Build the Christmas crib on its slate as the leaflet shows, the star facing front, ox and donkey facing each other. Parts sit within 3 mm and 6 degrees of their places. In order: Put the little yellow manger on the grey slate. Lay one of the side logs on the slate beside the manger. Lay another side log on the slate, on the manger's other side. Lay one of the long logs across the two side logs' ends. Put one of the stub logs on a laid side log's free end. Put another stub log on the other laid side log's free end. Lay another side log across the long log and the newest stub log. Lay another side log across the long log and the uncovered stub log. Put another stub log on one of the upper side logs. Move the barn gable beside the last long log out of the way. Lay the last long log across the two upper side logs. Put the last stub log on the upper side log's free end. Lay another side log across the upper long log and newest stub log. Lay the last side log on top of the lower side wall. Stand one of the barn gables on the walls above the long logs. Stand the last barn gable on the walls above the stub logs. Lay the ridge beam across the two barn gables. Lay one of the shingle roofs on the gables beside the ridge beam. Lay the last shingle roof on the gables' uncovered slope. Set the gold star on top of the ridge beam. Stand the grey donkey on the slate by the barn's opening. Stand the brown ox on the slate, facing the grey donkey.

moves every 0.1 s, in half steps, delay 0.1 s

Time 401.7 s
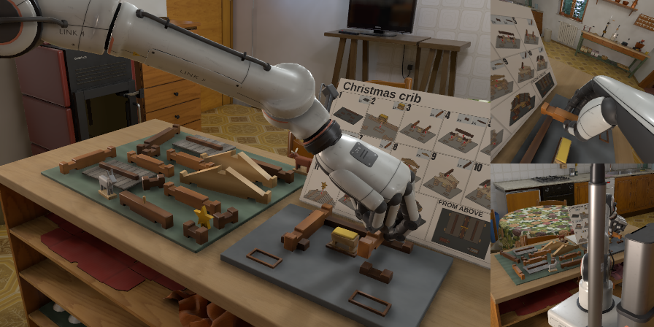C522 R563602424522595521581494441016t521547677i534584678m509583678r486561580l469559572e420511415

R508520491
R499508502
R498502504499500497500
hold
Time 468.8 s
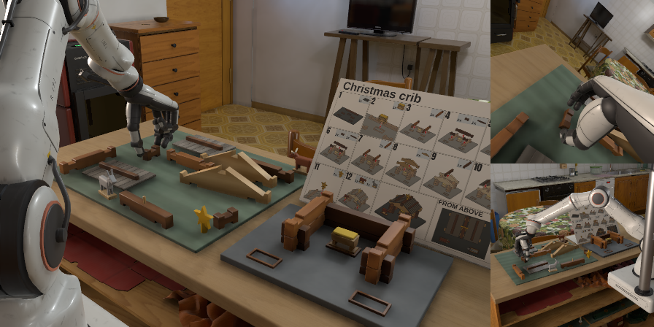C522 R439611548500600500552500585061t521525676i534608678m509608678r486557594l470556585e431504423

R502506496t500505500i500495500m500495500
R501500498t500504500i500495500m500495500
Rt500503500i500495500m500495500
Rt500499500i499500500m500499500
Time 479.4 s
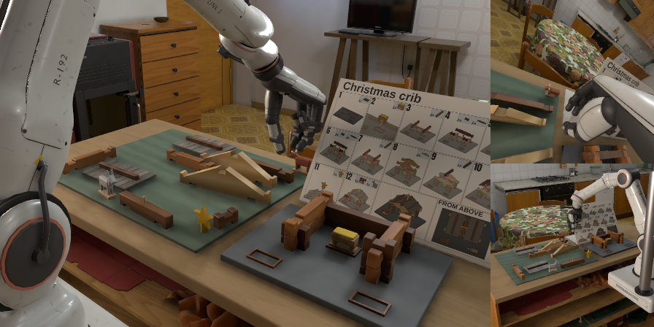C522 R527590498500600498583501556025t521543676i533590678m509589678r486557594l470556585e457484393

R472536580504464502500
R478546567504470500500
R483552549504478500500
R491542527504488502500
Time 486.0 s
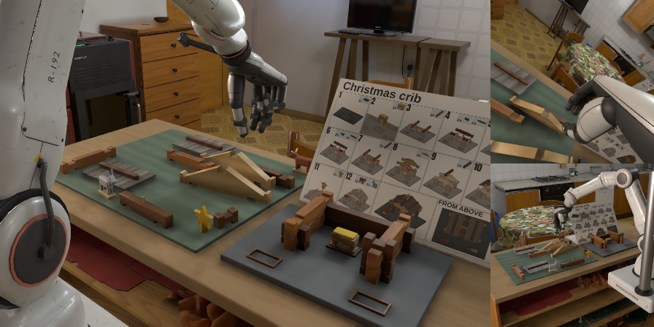C522 R505585512500600499564501577029t521541677i534591678m509592678r486557594l470555585e452482393

R463558541502500501500
R480548522
R492530508
R498514499
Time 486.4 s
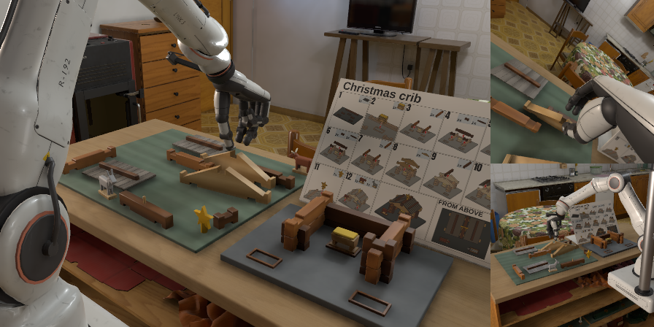C522 R498596520500600499565501576029t521541677i534591678m509592678r486557594l470555585e451488402

hold
R502500496
R502498496
hold
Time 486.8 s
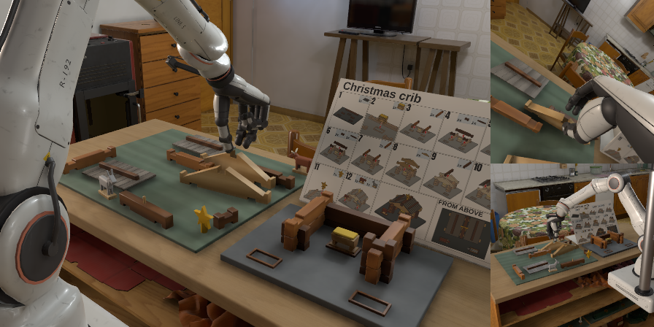C522 R498598521500600500564500576029t521541677i534591678m509592678r486557594l470555585e451488403

hold
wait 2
R500514496
R500528496500502500500
R502538496
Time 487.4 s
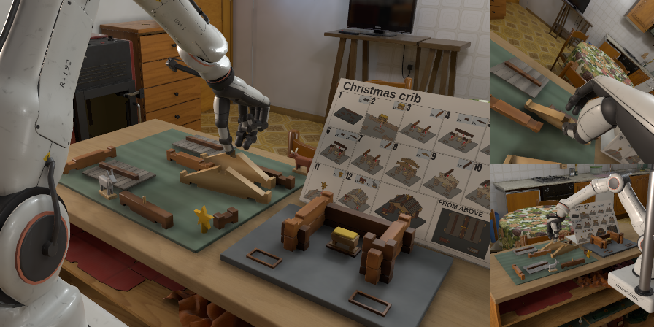C522 R498600520500600500565500576029t521541677i534591678m509592678r486557594l470555585e452488403

R501534498t500503500i500498500m500498500
R499522497t500505500i500495500m500495500
R499508497t500505500
Rt500505500i500495500m500495500
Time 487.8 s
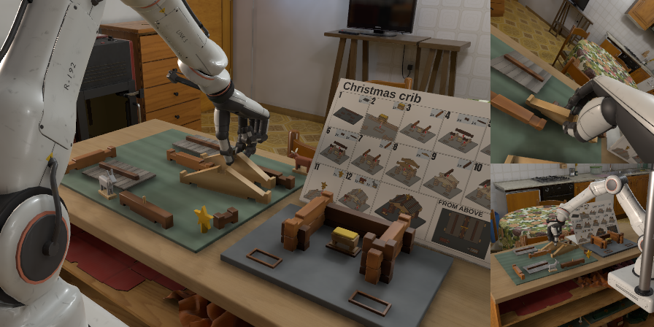C522 R498606520500600500565501576024t521544677i534589678m509589678r486557594l470555585e452491406

R502500496t500504500i500495500m500495500
Rt500499500i500498500m500499500
Rt500504499i499499499m500499499r500500499l500500499
R501498498t500508497i499498498m500498498r500500496l501501497
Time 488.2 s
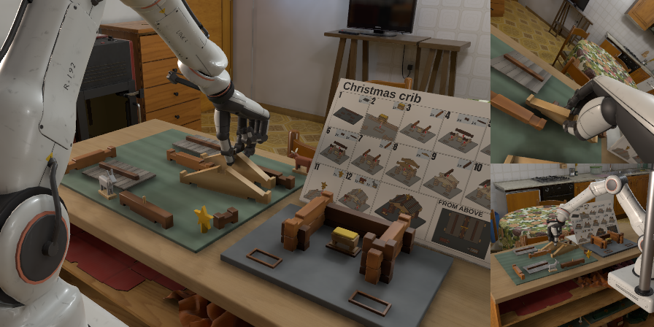C522 R498606520500600500565500576018t522546677i534585678m509585678r486557594l470555585e452491406

R501488498t501511497i499496499m500496498l501501496
R499478497r500500496l501501496
R499472497i499495499r500500496l501501496
R499474497r500500496
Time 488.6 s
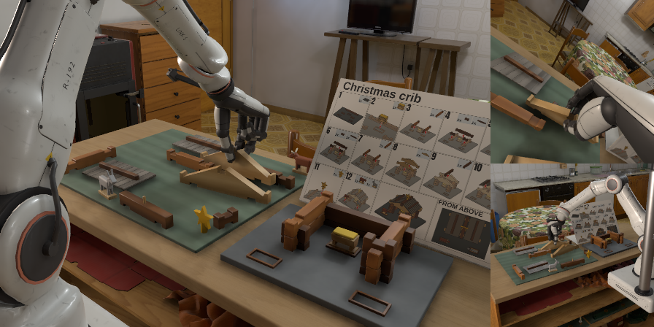C522 R498604520500600500565500576016t522548676i534585678m509586678r486557589l470556580e452490405

R501472498r499501496l500501497
R499466497r499501496l500500497
R497448492499498502500r500501496l500501497
R492432483
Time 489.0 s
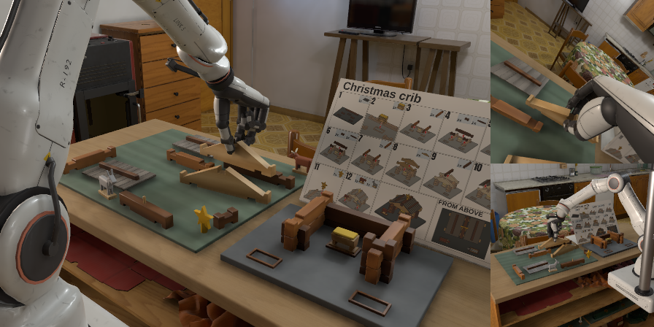C522 R498598520500600500565501576016t522548676i534585678m509586678r486558584l470557576e451488403

R476424466500494500500r500501497l500501497
R456432444500490500500
R442454427500488500500r499502498l500501498
R437480419497486501500
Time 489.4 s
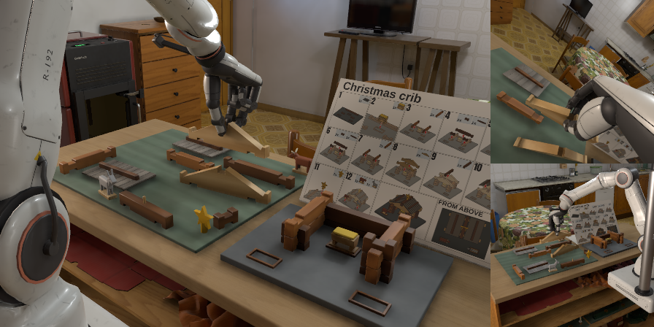C522 R491583512500600501561500579016t522548676i534585678m509586678r486559580l469559573e447481392

R437508419497486503500
R438528421497486503500
R445552431497488501500
R455570442497490501500
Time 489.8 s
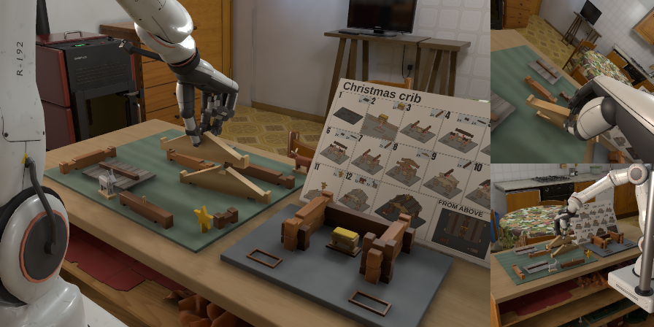C522 R477586495500600500552500585016t522548676i534585678m509586678r486560580l469559572e442475376

R469578461497492503500
R482570477
R492550488499498502500
R498528495
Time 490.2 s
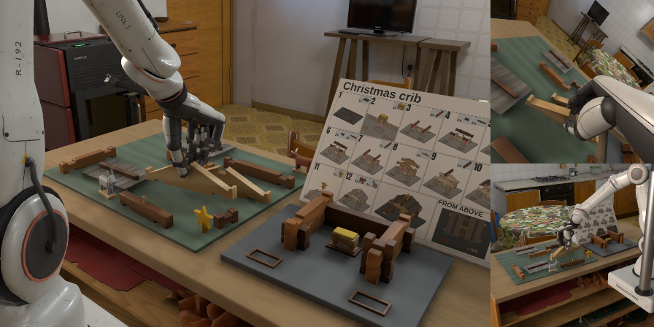C522 R471602488499600499548502588016t522548676i534585678m509585678r486560580l469559572e441475376

R501510498
hold
hold
hold
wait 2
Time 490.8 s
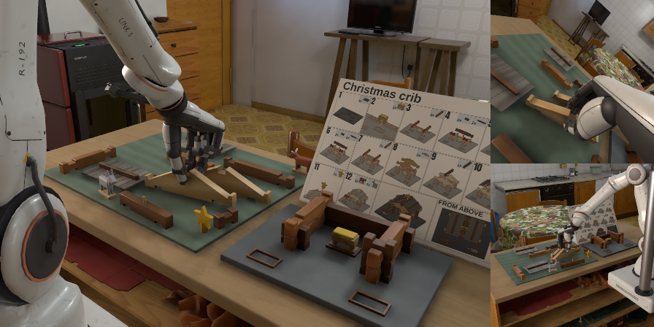C522 R471604488499600499548502588016t522548676i534585678m509585678r486560580l469559572e441475378

hold
R502498496504500500500
R502500494508500501500
R501506494
R500512496t500506499i500496499m500497499r500501500
